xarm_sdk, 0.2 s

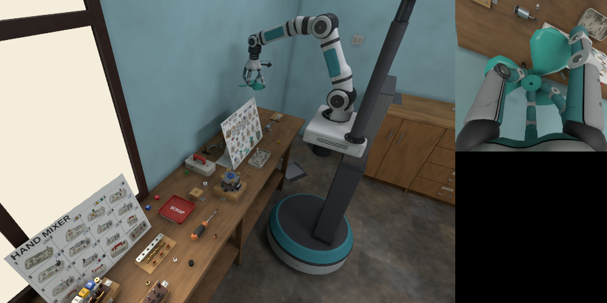R 613 -95 372, 1 -1 -100, 51 86 0, 32, tips 0 -24 146, 93 -30 144, 14 20 146, -14 20 146, -90 -30 145. Base. Camera -24 1304 958, 40 -69 -60, -86 -51 2
arm.set_servo_cartesian([613.4, -94.9, 372.4, -180.0, 0.6, 149.2])
arm.set_gripper_position(174)
arm.move_thumb(0.0, -23.7, 146.4)
arm.move_index(92.8, -30.0, 144.1)
arm.move_middle(14.5, 19.8, 146.4)
arm.move_ring(-14.0, 19.7, 146.0)
arm.move_little(-89.8, -29.5, 145.0)
base.move(0.0, 0.0, 0.0)

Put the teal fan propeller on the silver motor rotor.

arm.set_servo_cartesian([592.7, -31.3, 377.5, -180.0, 0.1, 148.2])
arm.set_gripper_position(93)
arm.move_thumb(0.0, -12.7, 141.2)
arm.move_index(92.7, -30.0, 144.2)
arm.move_middle(8.8, 11.6, 142.4)
arm.move_ring(-8.9, 12.4, 142.0)
arm.move_little(-90.1, -29.7, 144.9)
